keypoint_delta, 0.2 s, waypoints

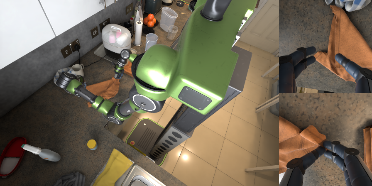R -96 951 758, -8 100 4, 61 1 79, 0, tips 0 -8 145, 12 3 146, -12 3 146. L -338 872 548, -5 100 4, 41 -1 91, 40, tips 0 29 145, 12 -28 146, -12 -28 147. Base. Camera 1903, 7 84 54, 100 -9 0

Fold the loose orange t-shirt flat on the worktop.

R500500500t500528482i500478487m500478487 L521499481512500487508499500t500500500i500500500m500500500 B500500500
